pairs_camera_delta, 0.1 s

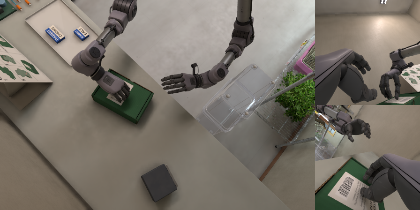R -157 -57 1062, 20 46 87, 86 34 -38, 19, tips 15 31 124, 22 64 125, 5 65 126, -12 65 122, -32 66 109. L 33 -98 1032, -97 20 9, 10 3 99, 48, tips 15 -15 124, 23 -79 125, 5 -79 125, -14 -79 122, -35 -79 110. Base. Camera 1961, 13 -30 -95

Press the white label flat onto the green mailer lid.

R: position x=+3 y=+2 z=+10 rotation rx=+0.2 ry=+0.2 rz=-0.1 grip=+2 thumb thumb_x=+0 thumb_y=-3 thumb_z=+1 index index_x=+0 index_y=+0 index_z=+1 middle middle_x=+0 middle_y=+0 middle_z=+0 ring ring_x=+0 ring_y=+0 ring_z=+0 little little_x=+0 little_y=+0 little_z=+0 | L: position x=+1 y=+0 z=+1 grip=-1 thumb thumb_x=+0 thumb_y=+0 thumb_z=+0 index index_x=+0 index_y=+1 index_z=+0 middle middle_x=+0 middle_y=+1 middle_z=+0 ring ring_x=+0 ring_y=+0 ring_z=+0 little little_x=+0 little_y=+0 little_z=+0 | base forward=+0 left=+0 turn_left=+0.0
